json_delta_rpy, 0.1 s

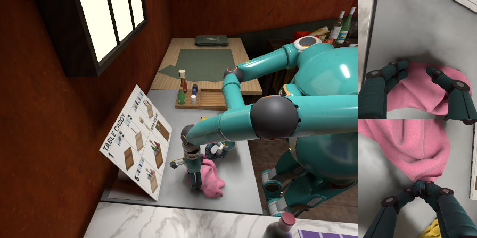R 440 83 21, 39 -12 -91, 87 -26 41, 0, tips 0 -4 146, 12 4 147, -12 5 148. L 516 219 18, -1 3 -100, 35 -94 -3, 35, tips 0 26 145, 12 -26 146, -12 -26 147. Base. Camera 484 719 711, 11 -78 -61, -99 -11 -4

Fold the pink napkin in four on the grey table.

{"left": {"grip": 0.23, "thumb": {"thumb_x": 0.0, "thumb_y": -5.3, "thumb_z": -0.6}, "index": {"index_x": 0.0, "index_y": 5.1, "index_z": 0.1}, "middle": {"middle_x": 0.0, "middle_y": 5.1, "middle_z": 0.1}}}
